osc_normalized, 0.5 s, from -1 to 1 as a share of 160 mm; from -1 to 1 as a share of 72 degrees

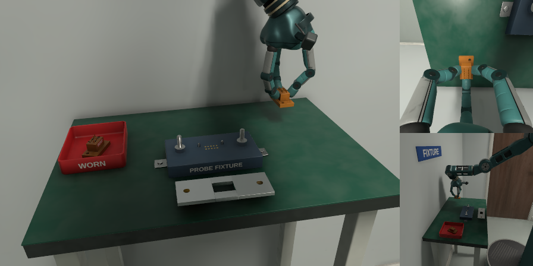R 548 217 72, 1 0 -100, -3 100 0, 18, tips 0 -18 152, 16 9 152, -14 8 151. Base. Camera -102 129 326, 81 34 -48, 37 -93 -4

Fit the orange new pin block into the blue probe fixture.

[0.003, 0.002, 0.272, 0.000, 0.000, 0.000, 0.96, 0.000, 0.000, 0.000, 0.001, -0.006, 0.001, -0.001, 0.000, 0.006, 0.000, 0.000, 0.000]
